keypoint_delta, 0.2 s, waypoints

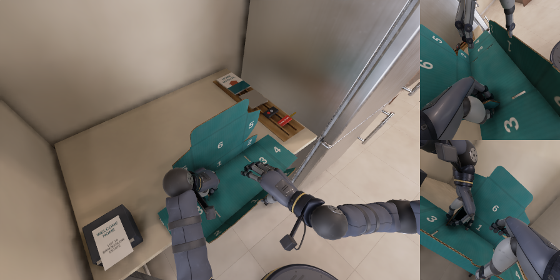R 126 590 274, -34 84 42, -53 -54 65, 92, tips 13 -9 123, 21 97 126, 4 97 125, -12 98 122, -28 98 106. L -25 658 275, -13 99 -2, -72 -11 -68, 0, tips 6 -35 124, 21 -48 120, 3 -48 118, -13 -111 121, -28 -104 103. Base. Camera 1474, -1 79 61, 100 2 0

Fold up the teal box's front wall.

R469496540507495489520533473t504512502i500500499m500500500r500501500l500500500 L501515503498499491498501490t502481494i499505498m501503498r500501501l500499499 B500500500
